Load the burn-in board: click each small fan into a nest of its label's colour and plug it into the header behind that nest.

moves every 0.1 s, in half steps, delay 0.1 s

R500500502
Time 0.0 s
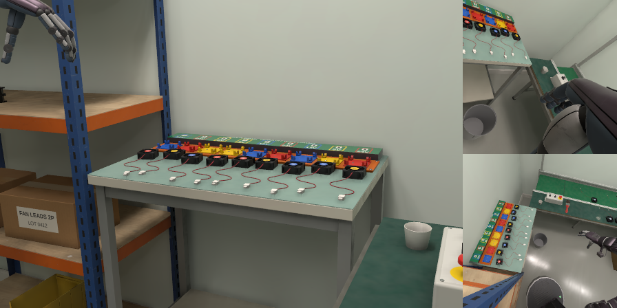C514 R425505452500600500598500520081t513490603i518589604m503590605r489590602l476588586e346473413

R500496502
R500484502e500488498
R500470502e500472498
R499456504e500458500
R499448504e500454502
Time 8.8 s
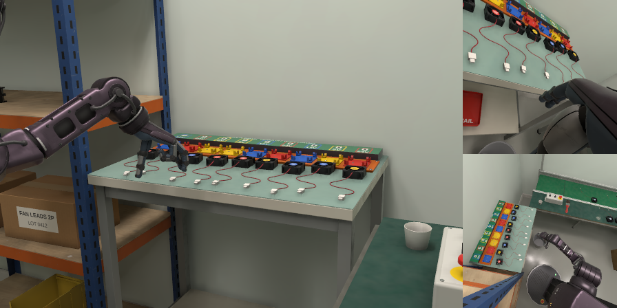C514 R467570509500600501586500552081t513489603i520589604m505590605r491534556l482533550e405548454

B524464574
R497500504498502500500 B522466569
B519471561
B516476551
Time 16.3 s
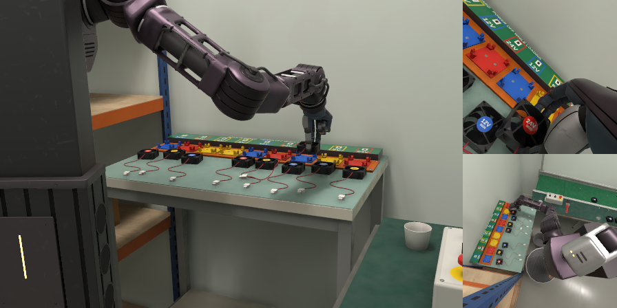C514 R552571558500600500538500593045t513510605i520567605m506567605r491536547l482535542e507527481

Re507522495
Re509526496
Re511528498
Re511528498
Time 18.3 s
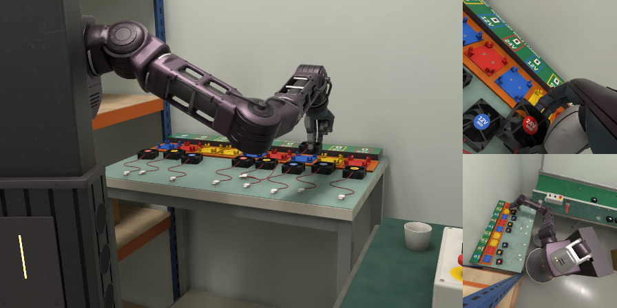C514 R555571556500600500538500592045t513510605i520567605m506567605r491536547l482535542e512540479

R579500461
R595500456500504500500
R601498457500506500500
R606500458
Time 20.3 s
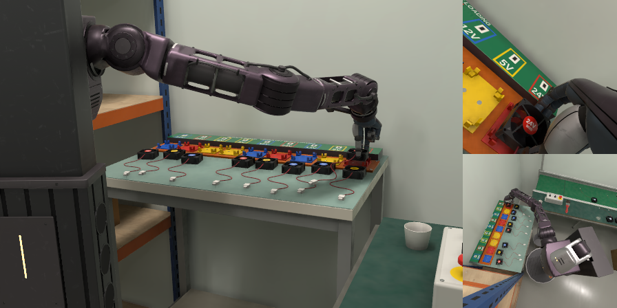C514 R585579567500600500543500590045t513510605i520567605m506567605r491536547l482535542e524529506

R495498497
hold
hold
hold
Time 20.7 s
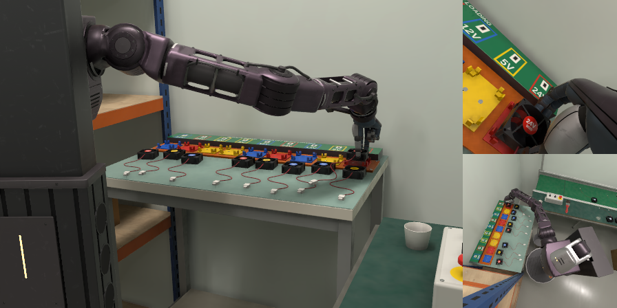C514 R585579567500600500543500590045t513510605i520567605m506567605r491536547l482535542e524529506

R498500502500498500500t501527494i498488498m500487496
R500500502500496500500t503540487i498480496m499480493l500500501
R500504502500496500500t504546481i498477494m499477491
R498508502t504547481i498475494m499475491
R496510499
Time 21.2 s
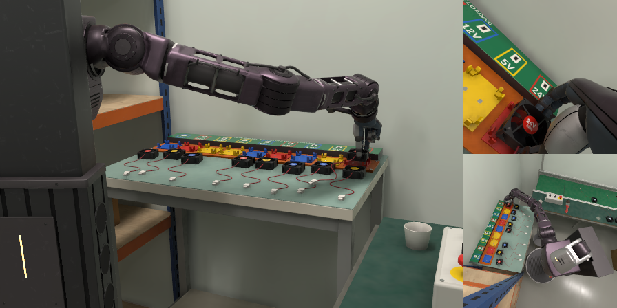C514 R586580567500600500541500591044t513511604i519567605m505567605r491536547l481535543e523529508

R496512499
R496516499
R496522499
R496532499
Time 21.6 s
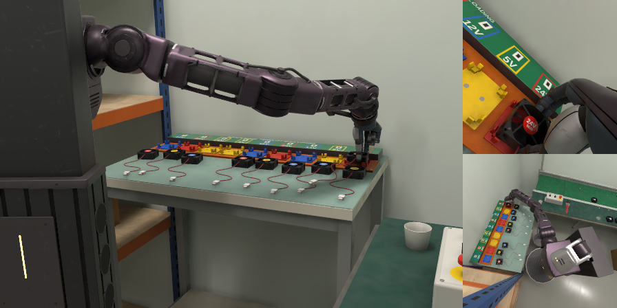C514 R586581567500600500541499591043t513510605i519566605m506566605r491536547l481535543e523530509

R496538499
R498538498
hold
hold
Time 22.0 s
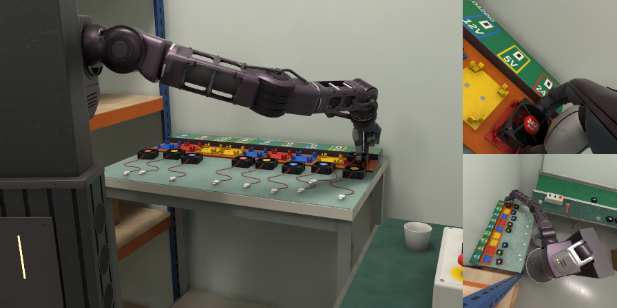C514 R585582567501600501541499591043t513510604i519566605m506566605r491536547l481535543e523531510

R498536498
R498524498
R498514498
R498504500
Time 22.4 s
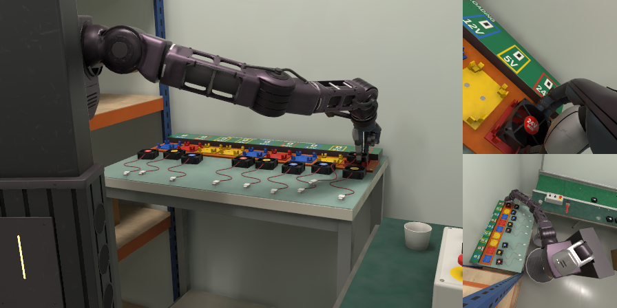C514 R586581567500600500541500591043t513510604i519566605m506566605r491536547l481535543e523531510

R496498499
R496498499
hold
hold
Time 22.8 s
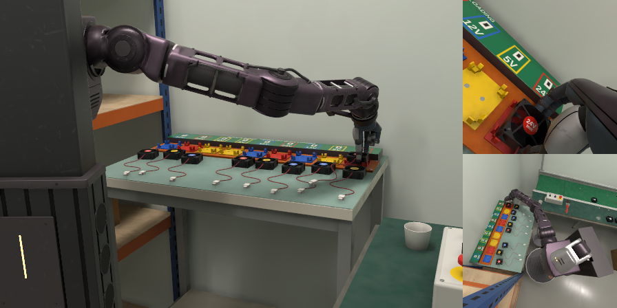C514 R585581567500600500541500591043t513510604i519566605m506566605r491536548l481535543e523530508

Rt502526495i499487498m499487497
R498500500t500499500i500499500m500499500
Rt500498500i500502500m500502500
Rt500496500i500504500m500504500
R496498497t500490499i500510500m500510500r500500501l500500501
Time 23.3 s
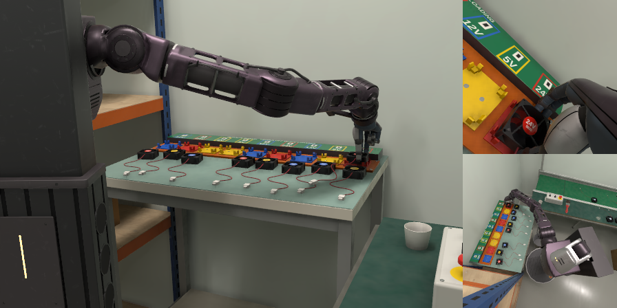C514 R586581567500600500541500591049t513507604i520568605m506568605r491536548l481535543e523530508

R496494497i500512500m500512500r500499504l501498502
R496482499t500496500i500505500m500505500r500499503l501497503
R496472501t500501501r501498503l501499504
R496464501r500499503l500500503
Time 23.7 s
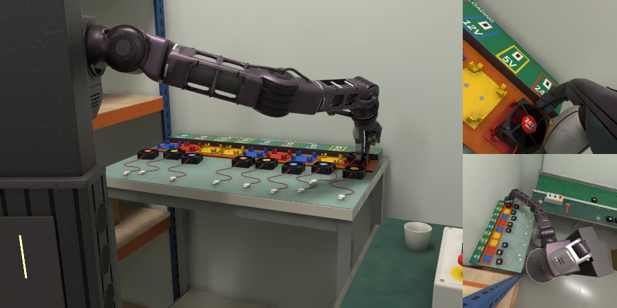C514 R586579567500600500541500591066t513499604i520578606m506578605r491535551l482533546e524529507

R496462499t500502500r500499503
R496470499l500500501
R496478499t500501500r500500502l500500501
Rl501500501
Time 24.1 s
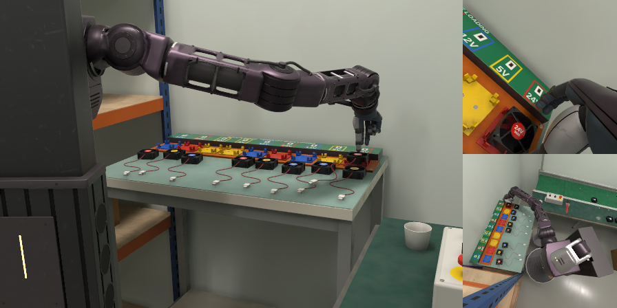C514 R586573567500600500541500591063t513501604i519577606m506577605r492533554l482533548e524526506

Rl501500501
hold
Rl500500501
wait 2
Rt500497500i499504500m499489497
Rt500493500i496508500m498471485
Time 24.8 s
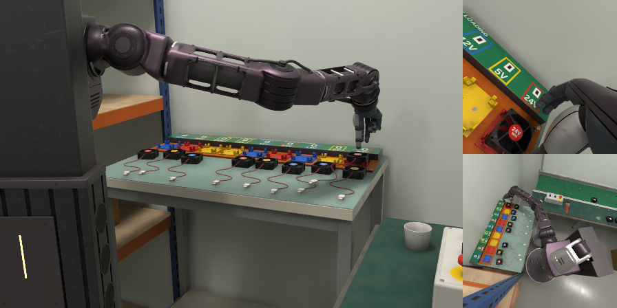C514 R586572567500600500541500591062t513502605i519577606m506576605r492534555l482533550e524526506

Rt500490499i494510499m499465469
Rt500491498i495507498m501474462
hold
hold
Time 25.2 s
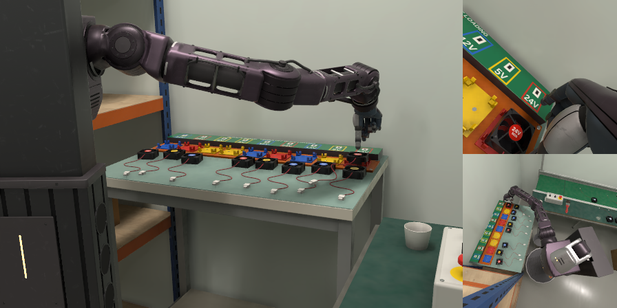C514 R586572567500600500541500591059t513491604i514587605m505538569r492534555l482533550e524526506

hold
hold
hold
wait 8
R487494485500492498500t500505501i500495500
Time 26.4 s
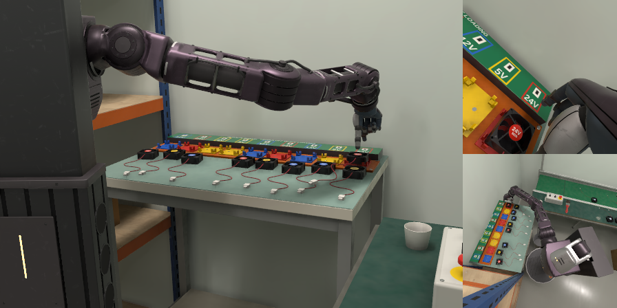C514 R586572567500600500541500591060t513489603i513587605m505537563r492534555l482533550e524526506

R473488470499484496500t500511499i499489494
R462486458499476496500t500515493i500489491
R456488454499470494500t500515487i500492487
R454494456499466494500t500512489i501492490
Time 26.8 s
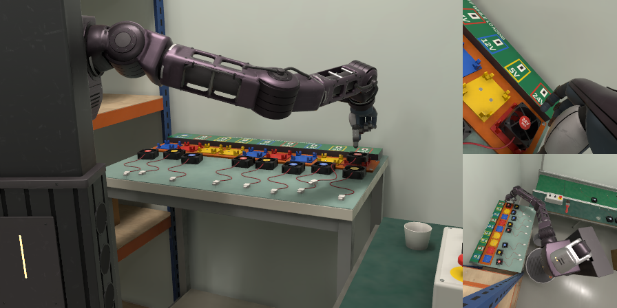C514 R580570560503600500527499596037t513505597i513572597m505537563r492534555l482533550e522531496

R453496460499464494500t500511494i501490495e482520456
R454498466501464494500t501511498i501490498e486508458
R455498469501464494500t500506499i500495499e488500459
R457500469501464494500t500502499i500495499e489496461
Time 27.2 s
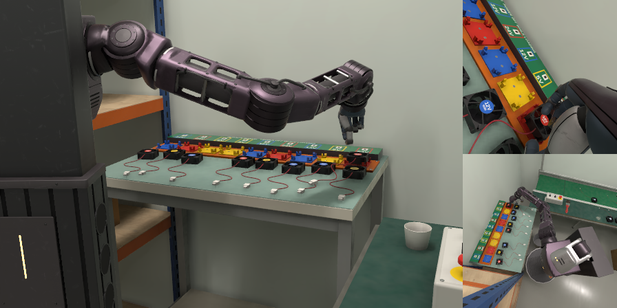C514 R571570552508600502502498600019t514518591i514561592m505537563r492534555l482533550e518534486

R457500469501464494500i500496500e489496463
R457504469501464494500e486502467
R457506469503464495500t500503500e484508470
R456512467503464495500t500501500e482506468
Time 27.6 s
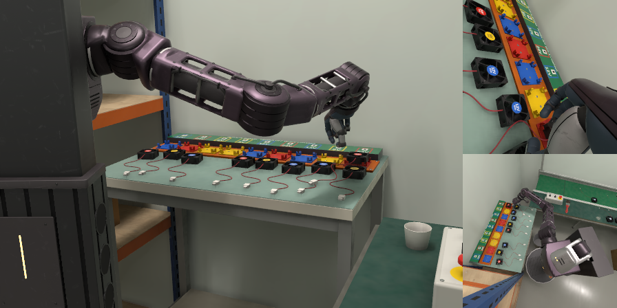C514 R563570546512599506477497597016t513518590i514558592m505537563r492534555l482533550e515534479

R454518464503464495500t501504499i501495498m500500499r500500499l500500499e480502465
R455530462503466496500t501502500i500499500r500500501l501500500e478506467
R459540463503470496500t501504499i501496499r500500499l500500499e480506469
R467544471500480498500t500500501i500502501r500500501l500500501e485502474
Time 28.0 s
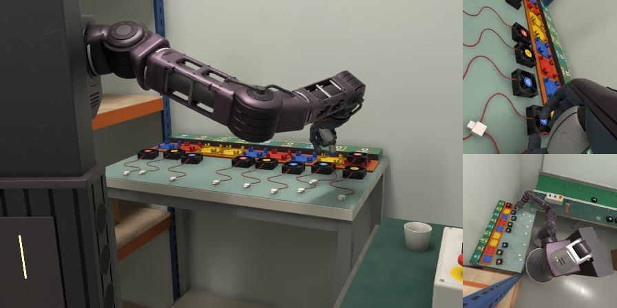C514 R554576538513598511454496589012t514522590i515555591m505537562r492534555l482533550e511535472

R480540480m500500501e489502484
R490526490500498500500
hold
hold
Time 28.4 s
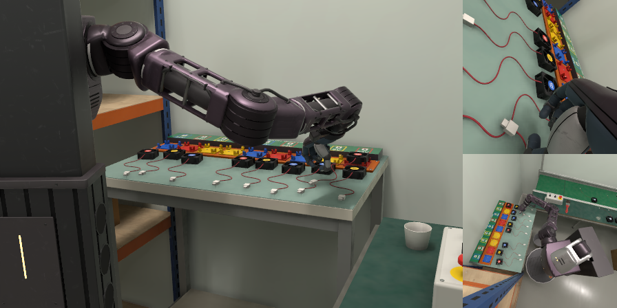C514 R552582535513598512451496587013t514521591i515557592m505537563r492534556l482533551e509536469

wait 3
R499498504
hold
R499500504
hold
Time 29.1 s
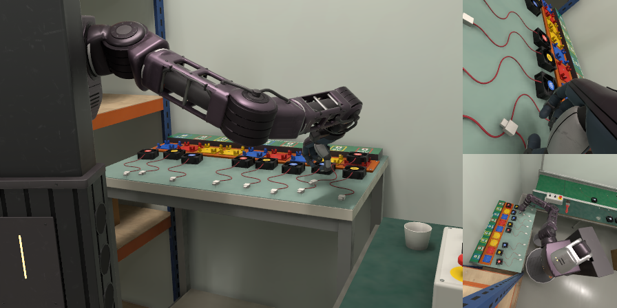C514 R552582536513598512451496587013t514521591i515557592m505537563r492534556l482533551e509536469

hold
hold
R495508497t500503499i500498499m500500499r500500499l500500499
R489518492500502500500t501507497i501493497m500500498r500500498l500500498
R488526489500504500500t500503499i500497499m500500499r500500499l500500499
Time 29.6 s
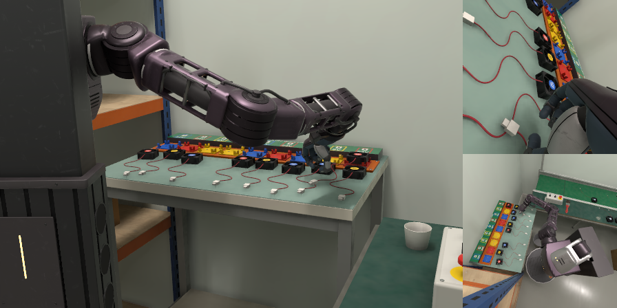C514 R551583535513598512451496587009t514524590i515554590m505537562r492534555l482533550e509537469

R492528490t501507498i501493498m500500498r500501498l501500498
R495524495t500499501i500500501m500500501r500500501l501500501
R496516499t500497502i500503502
R498506502i499505502
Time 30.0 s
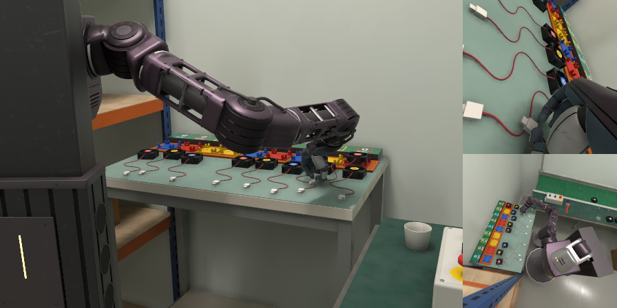C514 R551588533513598512452496588006t515526590i515552591m505536562r492534555l482533550e507539468

hold
hold
hold
hold
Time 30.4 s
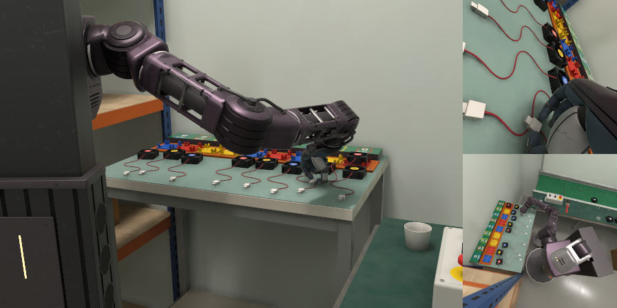C514 R551588533513598512452496588009t515524591i515555592m505536562r492534555l482533550e507539468

hold
R499500504
R501502506
R501506506
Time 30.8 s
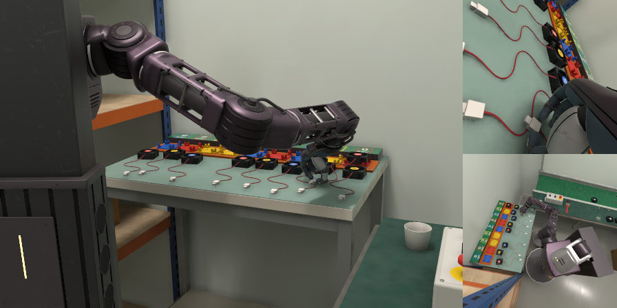C514 R551589534513598512452496588010t515524591i515555592m505536562r492534555l482533550e507539468

R499510504
hold
R498502500
hold
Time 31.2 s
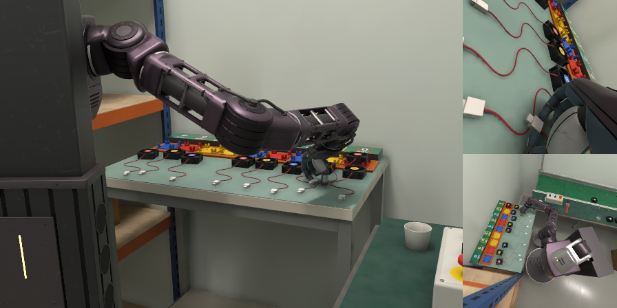C514 R551590534514598512452496588009t515524591i515555592m505536562r492534555l482533550e507540469

R498500502500502500500
R498500502
hold
Rt500505500i500495500
hold
